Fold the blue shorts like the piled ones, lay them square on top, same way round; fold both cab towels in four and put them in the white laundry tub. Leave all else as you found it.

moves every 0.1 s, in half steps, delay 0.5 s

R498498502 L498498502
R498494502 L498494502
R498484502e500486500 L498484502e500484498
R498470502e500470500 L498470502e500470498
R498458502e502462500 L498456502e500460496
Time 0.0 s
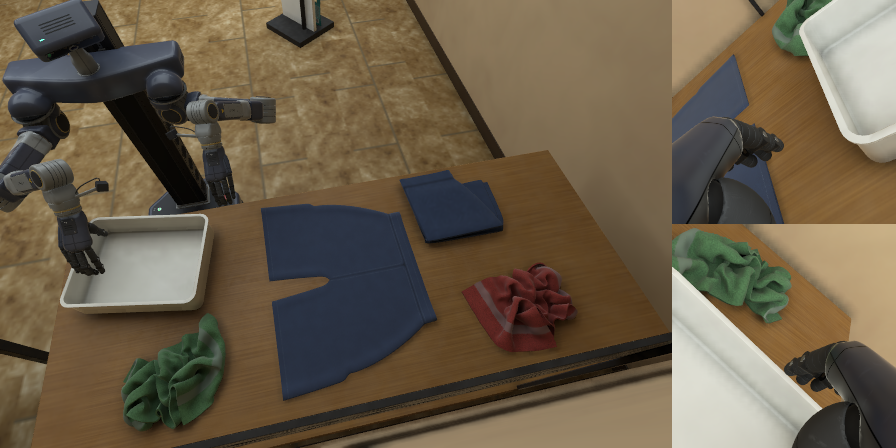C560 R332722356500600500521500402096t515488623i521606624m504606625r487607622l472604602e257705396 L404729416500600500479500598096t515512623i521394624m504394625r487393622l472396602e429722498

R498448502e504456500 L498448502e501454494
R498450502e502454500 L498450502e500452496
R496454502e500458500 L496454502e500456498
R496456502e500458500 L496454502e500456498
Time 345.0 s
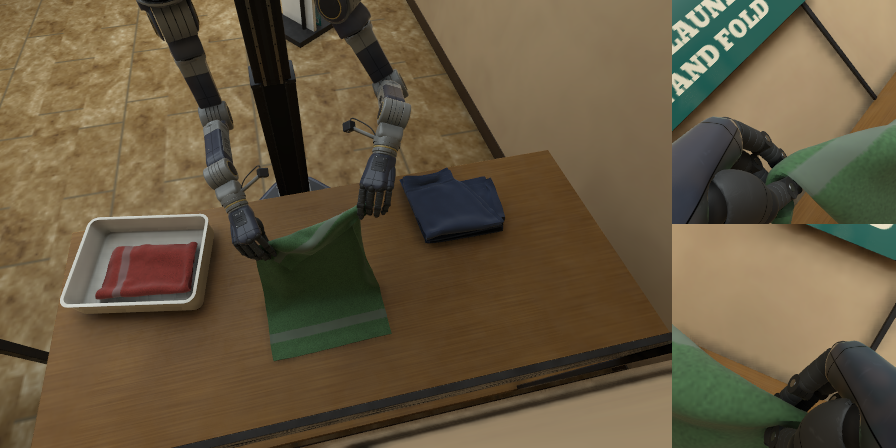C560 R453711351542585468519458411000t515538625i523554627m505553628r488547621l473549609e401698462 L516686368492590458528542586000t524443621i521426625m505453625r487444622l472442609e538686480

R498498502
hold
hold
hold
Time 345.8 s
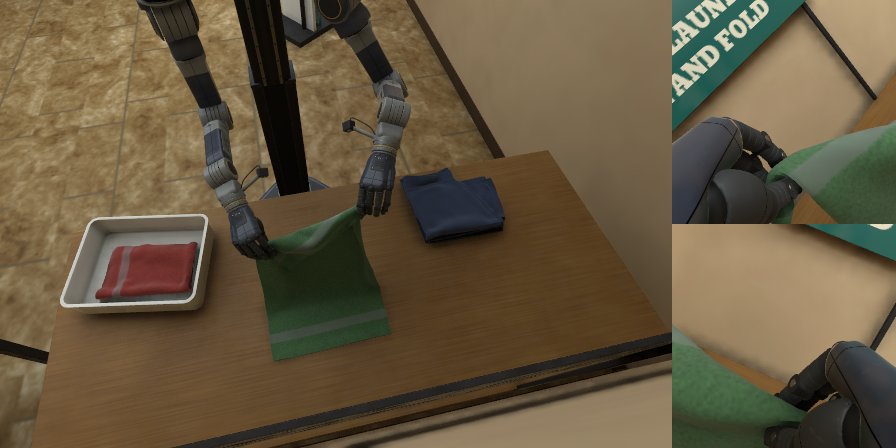C560 R453711352542585468519458411000t515538625i523554627m505553628r488547621l473549609e401698462 L516685368492590458528542586000t524443621i521426625m505453625r487444622l472442609e538686480

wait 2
R494520522502502504500 L494522524502498500500
R490542541505502506500 L490544545506496499500
R488548549505502506500 L487548555508496499500
R488548549505502506500 L487548555508496499500
R490550547505502506500 L488552551508496499500
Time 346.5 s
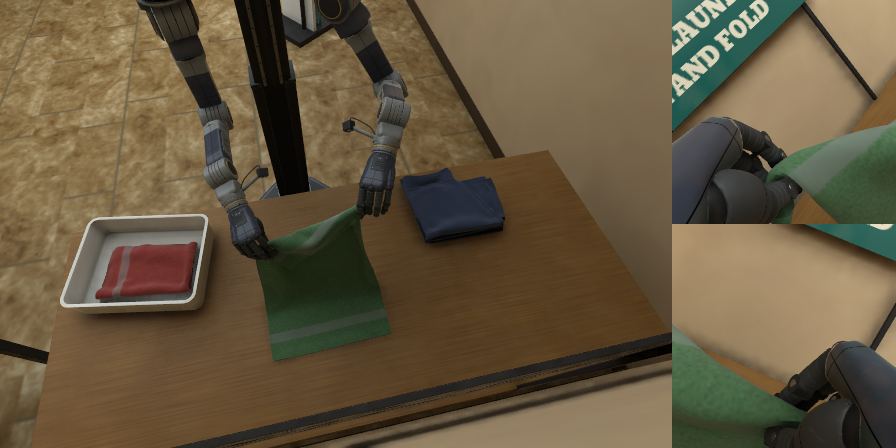C560 R453711352542585468519458411000t515538625i523554627m505553628r488547621l473549609e401698462 L516685368492590458528542586000t524443621i521426625m505453625r487444622l472442609e538686480

R490550545505502506500 L490552549508496499500
R488550541507502509500 L490552547508496499500
R491548539507502511500 L488552547508494499500
R493548540505504510500 L488550547508492499500
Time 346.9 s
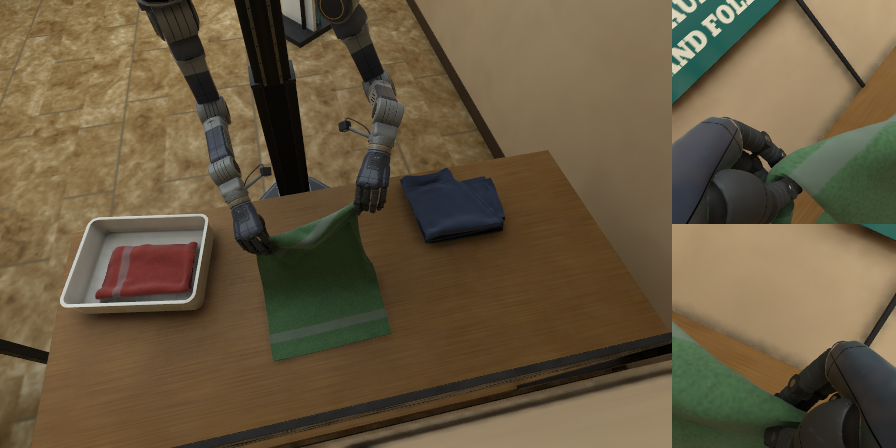C560 R451720360537588471519462410000t515538625i523554627m505553628r488547621l473549609e398699469 L514695378493592462526538589000t524443621i521426625m505453625r487444622l472442609e530692487

R490548541505504510500 L488548547508492499500
R490550541505502508500 L488548545508492499500
R493548538505502508500 L488550545508494497500
R495542532505502510500 L490546543510494497500e422474501
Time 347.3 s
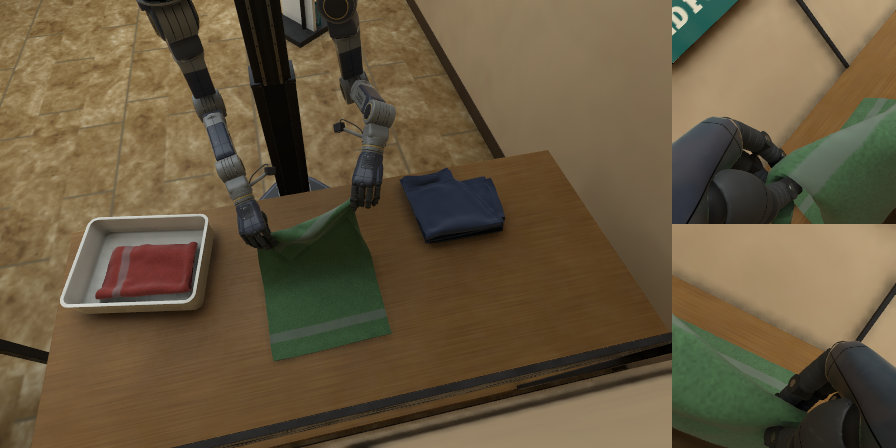C560 R449731369532591474520467408000t515538625i523553627m505553628r488547621l473549609e393699476 L512705387495594466523534591000t524444621i521426625m505453625r487444622l472442609e511698497

R498538528503502510500 L493542538510494499500e442476501
R496536524503502508500 L493540534508494499500
R496534524503502508500 L493540534508494499500
R496534524501502508500 L493540536508494499500
